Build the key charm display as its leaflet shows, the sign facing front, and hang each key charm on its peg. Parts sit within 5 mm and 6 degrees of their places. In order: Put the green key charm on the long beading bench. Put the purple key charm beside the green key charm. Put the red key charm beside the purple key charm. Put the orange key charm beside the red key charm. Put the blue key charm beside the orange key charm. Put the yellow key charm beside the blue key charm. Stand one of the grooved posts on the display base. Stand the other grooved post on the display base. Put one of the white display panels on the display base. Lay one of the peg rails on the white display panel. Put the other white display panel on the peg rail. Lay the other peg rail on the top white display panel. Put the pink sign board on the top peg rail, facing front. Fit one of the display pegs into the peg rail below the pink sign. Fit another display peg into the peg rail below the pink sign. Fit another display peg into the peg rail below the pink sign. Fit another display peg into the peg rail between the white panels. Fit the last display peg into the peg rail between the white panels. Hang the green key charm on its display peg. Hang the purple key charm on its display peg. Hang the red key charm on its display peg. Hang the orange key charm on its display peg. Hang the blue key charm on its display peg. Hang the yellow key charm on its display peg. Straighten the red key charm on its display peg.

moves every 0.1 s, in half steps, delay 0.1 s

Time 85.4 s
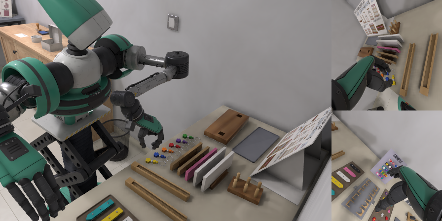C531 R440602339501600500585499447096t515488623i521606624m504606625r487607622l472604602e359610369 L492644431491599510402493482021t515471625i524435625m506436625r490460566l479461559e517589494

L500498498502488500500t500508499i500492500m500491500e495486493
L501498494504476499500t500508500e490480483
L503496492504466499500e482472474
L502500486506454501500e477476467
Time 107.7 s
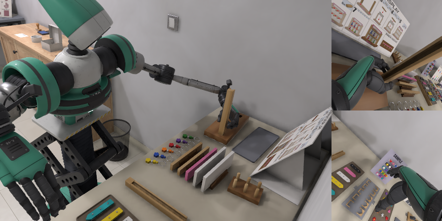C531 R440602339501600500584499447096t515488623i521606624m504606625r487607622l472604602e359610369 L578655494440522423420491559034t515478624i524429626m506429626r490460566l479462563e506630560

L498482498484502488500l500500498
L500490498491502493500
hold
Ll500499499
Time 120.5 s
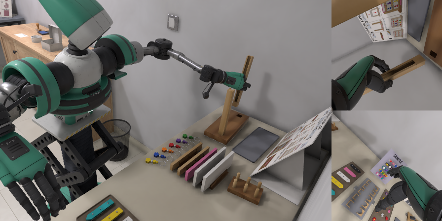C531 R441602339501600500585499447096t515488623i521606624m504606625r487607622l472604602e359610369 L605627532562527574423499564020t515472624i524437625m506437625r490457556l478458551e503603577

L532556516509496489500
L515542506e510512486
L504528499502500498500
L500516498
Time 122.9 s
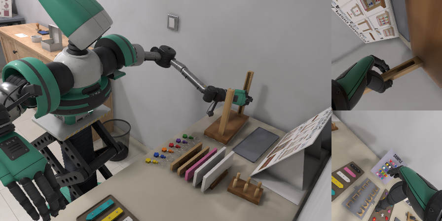C531 R441602339501600500585499447096t515488623i521606624m504606625r487607622l472604602e359610369 L610644533562520576422502563020t515472624i524437625m506437625r490457556l478458551e506609573

L498508500
L500510500
L500512500
L498512500498500502500
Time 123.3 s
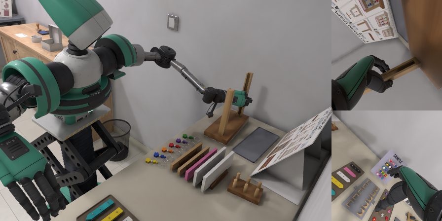C531 R441602339501600500585499447096t515488623i521606624m504606625r487607622l472604602e359610369 L610646533562520576422502563020t515472624i524437625m506437625r490457556l478458551e506610572

L498510500
L498510500
L498510500
L498510500
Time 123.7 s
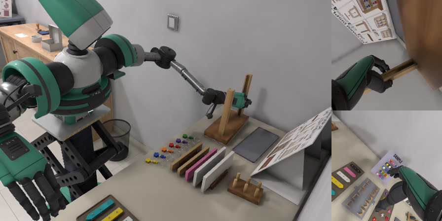C531 R441602339501600500585499447096t515488623i521606624m504606625r487607622l472604602e359610369 L609649533562522576422501563020t515472624i524437625m506437625r490457556l478458551e506611572

L500506500
L500506498
hold
L498506500
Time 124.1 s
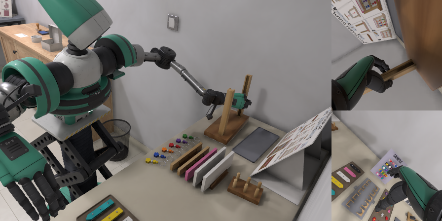C531 R440602339501600500585499447096t515488623i521606624m504606625r487607622l472604602e359610369 L609649533562521576422502563020t514472624i524437625m506436625r490457556l478458551e506611572

L498506500
hold
L500500500500500500500
hold
hold
hold
L500498500
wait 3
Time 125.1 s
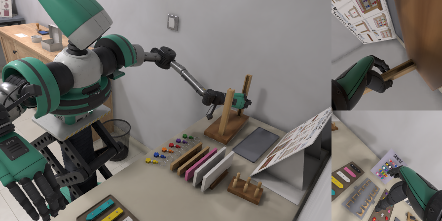C531 R441602339501600500585499447096t515488623i521606624m504606625r487607622l472604602e359610369 L609649533562521576422502563021t515472624i524437625m506437625r490457556l478458551e506611572

Lt503479493m500510496
Lt501490497i499506498m500505498
L500500500t499500500i500499500m499500500
Lt500501500m500499500
Lt500501500i500498500m500498500
Lt500501500i500498500m500498500
Lt500503500i500497500m500497500
Lt500506500i500493500m500493500r500501502l500500502
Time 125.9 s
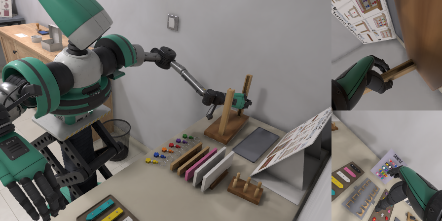C531 R441602339501600500585499447096t515488623i521606624m504606625r487607622l472604602e359610369 L609649533562521576422502563027t514475624i524433625m506433625r490457556l478458551e506611572

Lt500504500r500502506l501502505
Lr500502504l500501503
Lr500503504l501502505
L498500498t501500500r500502504
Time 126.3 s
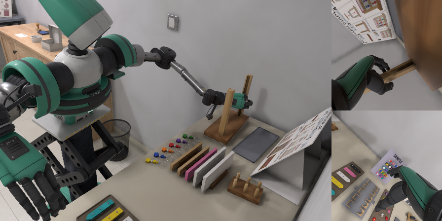C531 R441602339501600500585499447096t515488623i521606624m504606625r487607622l472604602e359610369 L609649533562521576422502563037t514479624i524427625m506427625r490459561l478460555e506611572

L493504495l501501504
L488502488500502502500l500500502
L483494480r500500502
L475476477497500505500r500499501l500500501
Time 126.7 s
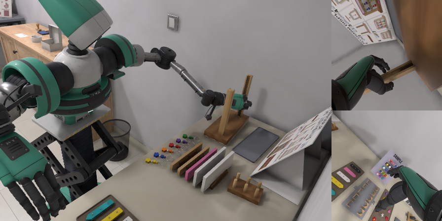C531 R441602339501600500585499447096t515488623i521606624m504606625r487607622l472604602e359610369 L607649531562522575423501564037t515479624i524427625m506427625r490461564l479461559e506611572

L468458476491500507500r500499501
L463432479486500512500r500499501
L460410485482500517500
L456388492479500521500
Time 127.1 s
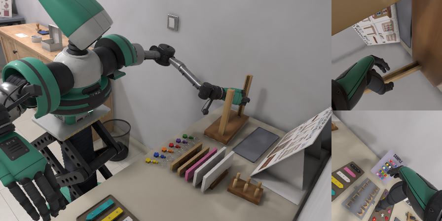C531 R441602339501600500585499447096t515488623i521606624m504606625r487607622l472604602e359610369 L600637527561533573423501564037t515479624i524427625m506427625r491460566l479461560e504605576

L455374496473500526500
L455368498472500528500
L455366498472500528500m501500500
L455366498470500528500
